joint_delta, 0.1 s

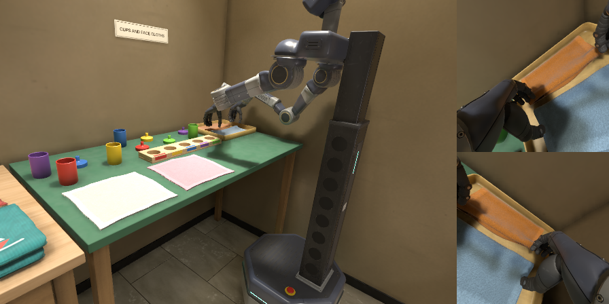R joints 12 43 -12 67 11 -78 1, 639 -230 64, -10 4 -99, 100 0 -10, 58, tips 15 10 124, 21 84 125, 4 83 125, -13 84 122, -28 86 109. L joints 1 68 -73 53 39 -67 54, 638 -27 64, -10 -4 -99, -100 0 10, 58, tips 15 -10 124, 21 -83 125, 4 -83 125, -12 -84 121, -28 -87 110. Torso joints 575. Base. Camera -374 1089 417, 59 -74 -33, -76 -64 7

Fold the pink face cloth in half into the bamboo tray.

R506487502552501475501501t500500500i500500500m500500500r500500500l500499500 L521501497561480472526501t500500500i500500500m500500500r500500500l500500500 B500500500
